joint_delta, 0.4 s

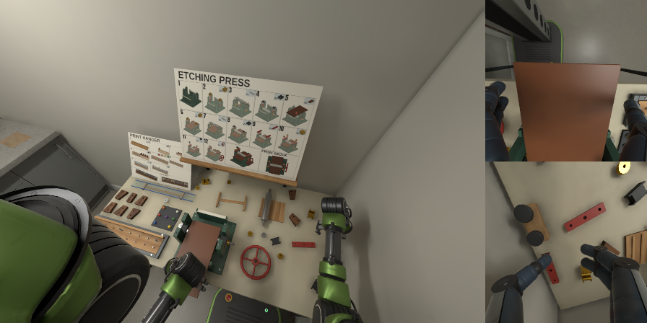R joints 2 3 96 -36 -102 -88, 473 -283 987, 2 8 -100, 17 98 8, 43, tips 0 -30 145, 12 30 147, -12 30 146. L joints -14 -48 129 -38 -92 -79, 147 273 980, -7 0 -100, 7 100 0, 126, tips 0 92 135, 12 -90 136, -12 -90 137. Torso joints 833. Base. Camera 106 20 1835, 62 17 -77, 26 -97 0

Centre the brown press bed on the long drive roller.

Rt500500500i500500500m500500500 L489498489502504517500t500499500i500500499m500499499 B500500500
